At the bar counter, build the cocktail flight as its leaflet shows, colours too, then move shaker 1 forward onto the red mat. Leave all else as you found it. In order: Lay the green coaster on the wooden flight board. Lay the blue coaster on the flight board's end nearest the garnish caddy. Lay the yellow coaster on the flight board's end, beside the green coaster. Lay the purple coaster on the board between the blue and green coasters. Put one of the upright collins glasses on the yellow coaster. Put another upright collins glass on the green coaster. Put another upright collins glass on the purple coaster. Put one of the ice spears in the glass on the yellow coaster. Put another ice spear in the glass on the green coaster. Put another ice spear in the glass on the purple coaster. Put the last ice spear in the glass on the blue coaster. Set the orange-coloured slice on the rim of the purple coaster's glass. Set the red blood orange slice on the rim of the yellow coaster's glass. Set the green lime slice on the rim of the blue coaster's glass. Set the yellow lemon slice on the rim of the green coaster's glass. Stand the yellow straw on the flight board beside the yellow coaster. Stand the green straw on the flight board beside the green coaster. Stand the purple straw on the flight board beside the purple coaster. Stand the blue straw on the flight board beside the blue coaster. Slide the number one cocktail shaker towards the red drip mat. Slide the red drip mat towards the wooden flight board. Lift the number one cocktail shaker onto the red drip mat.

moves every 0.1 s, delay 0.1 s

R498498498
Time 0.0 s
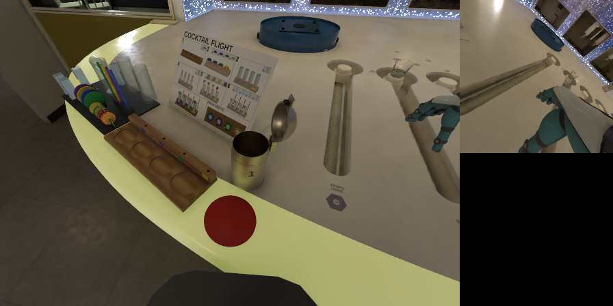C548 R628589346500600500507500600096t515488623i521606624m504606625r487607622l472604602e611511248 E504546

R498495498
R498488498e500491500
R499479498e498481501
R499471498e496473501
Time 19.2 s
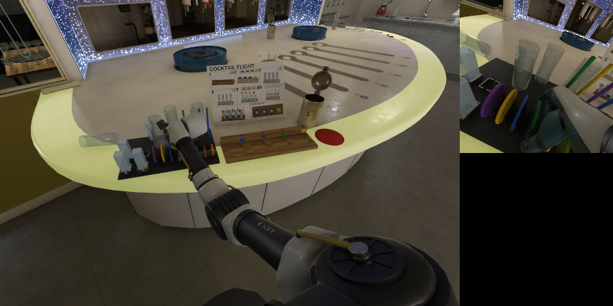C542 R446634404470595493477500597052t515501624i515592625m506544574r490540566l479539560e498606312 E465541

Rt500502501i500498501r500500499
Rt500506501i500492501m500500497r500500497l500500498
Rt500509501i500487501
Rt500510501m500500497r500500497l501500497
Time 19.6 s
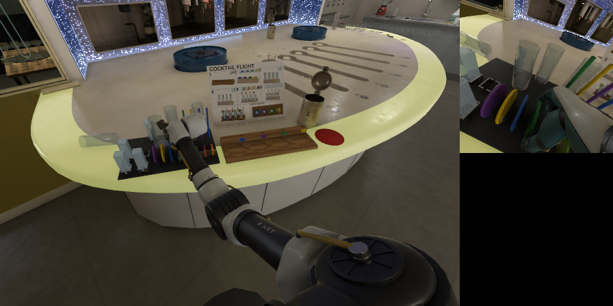C542 R446634404470595493477500597051t515501625i515591625m506544572r490540565l479539559e498606312 E465541

Rt501512500i501487500m500500497r500500497
Rm500500497r500500497l501501497
Rt500512500m500500497r500500497
Rm500500497r500500497l500500498
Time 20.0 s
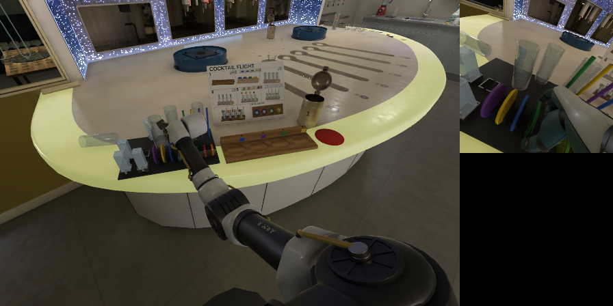C542 R446634404470595493477500597051t515501624i515590625m506544569r490540561l479540555e498606312 E465541

R500496499t500513501m500500497r500501497l500500498
R500487499
R500475499m500500497r500501498l500501498
R500466499
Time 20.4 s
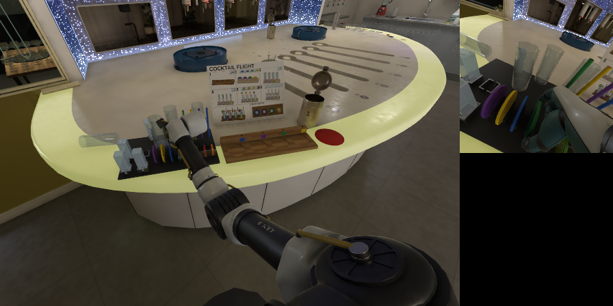C542 R446632404470595493477500597051t515501625i515590625m506544565r490541558l479540553e497605312 E465541

R500463498
R500466498m500501499r499501499l500501499
R501472498
R509480498502498497500
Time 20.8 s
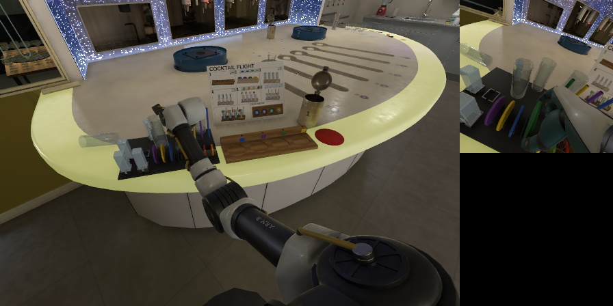C542 R446619404470595493477500597051t515501625i515590625m506544563r490541556l478541551e496602314 E465541

R520486498504495495500i500489501r500502499
R536491499506493492500
R548493500507491489500
R555495502508490487500
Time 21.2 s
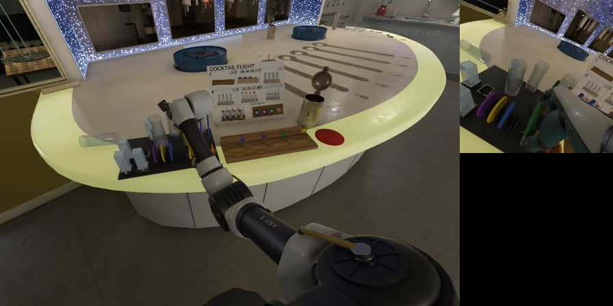C542 R456614405478598497471496596051t515502625i515591626m506545563r490543556l478542551e500603316 E465541

R557497503509490487500
R558499505510489486500
R556501506510489486500
R556503508510489486500
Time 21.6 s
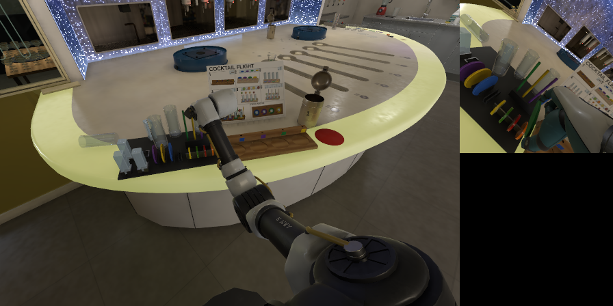C542 R479614407496600508456491590051t515502625i515591626m506545563r490543556l478542551e514608317 E465541

R556505509510489486500
R556506510510489486500
R556507510510488486500
R556508511510489486500
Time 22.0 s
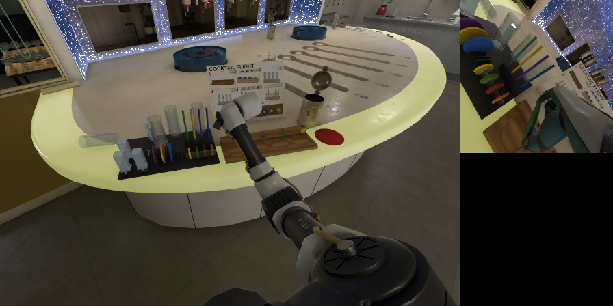C542 R502617411513597522441489580051t515502625i515591626m506545563r490543556l478542551e533610317 E465541

R556509511510489486500
R555510512510489487500
R556511512510489487500
R556512513509490488500
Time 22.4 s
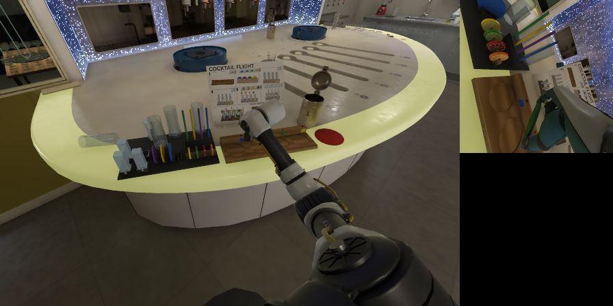C542 R524621417526589538428492569051t515502625i515591626m506545563r490543556l478542551e554608315 E465541

R556512513508491488500
R555512513508492489500
R552512511507493491500
R543512509506494493500
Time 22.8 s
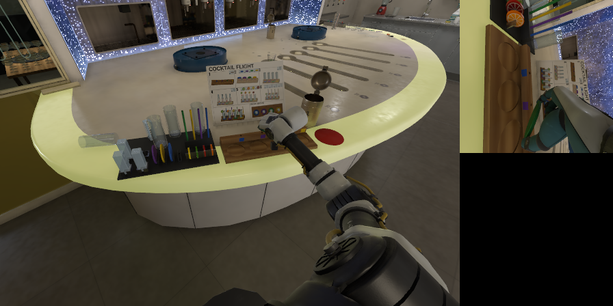C542 R546626423534580550419497559051t515502625i515591626m506545563r490543556l478542551e571601311 E465541

R532510506505496494500
R517511503
R506512500501499498500
hold
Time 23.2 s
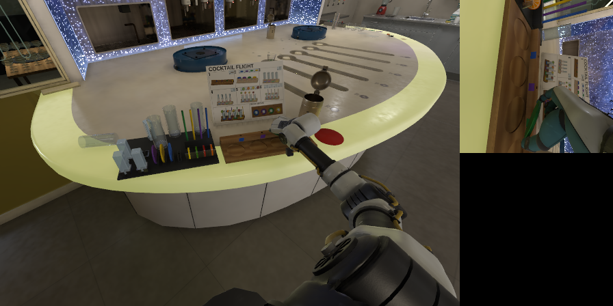C542 R557631426536574556416499555051t515502625i515591626m506545563r490543556l478542551e578597309 E465541

R498502498
hold
R499499498
hold
